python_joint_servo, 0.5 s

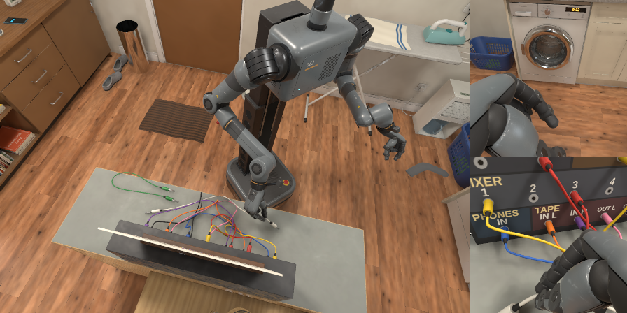R joints -34 23 -10 121 -17 -58 111, 398 -377 82, 47 23 -85, 23 -96 -14, 0, tips 18 39 125, 24 52 125, 6 45 63, -14 43 56. L joints -13 25 -26 125 -19 -80 115, 482 239 167, 48 -30 -83, -35 -93 14, 12, tips 17 -27 123, 25 -66 125, 6 -44 75, -13 -40 67. Torso joints 797. Base. Camera 594 -684 1076, -43 31 -85, 52 85 5
right.servo_j([-0.586, 0.407, -0.168, 2.104, -0.304, -1.018, 1.936])
right.gripper.move(0.000)
right.move_thumb(0.018, 0.039, 0.125)
right.move_index(0.024, 0.052, 0.125)
right.move_middle(0.006, 0.045, 0.063)
right.move_ring(-0.014, 0.043, 0.056)
left.servo_j([-0.220, 0.436, -0.461, 2.190, -0.337, -1.403, 2.000])
left.gripper.move(0.012)
left.move_thumb(0.017, -0.027, 0.123)
left.move_index(0.025, -0.066, 0.125)
left.move_middle(0.006, -0.044, 0.075)
left.move_ring(-0.013, -0.040, 0.067)
torso.move(0.797)
base.move(0.000, 0.000, 0.000)

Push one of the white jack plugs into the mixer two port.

right.servo_j([-0.662, 0.386, -0.148, 1.986, -0.356, -0.829, 1.984])
right.move_thumb(0.018, 0.054, 0.120)
right.move_index(0.023, 0.038, 0.120)
right.move_ring(-0.013, 0.043, 0.056)
left.servo_j([-0.219, 0.436, -0.460, 2.190, -0.336, -1.404, 1.999])
left.move_thumb(0.017, -0.026, 0.123)
left.move_middle(0.006, -0.044, 0.074)
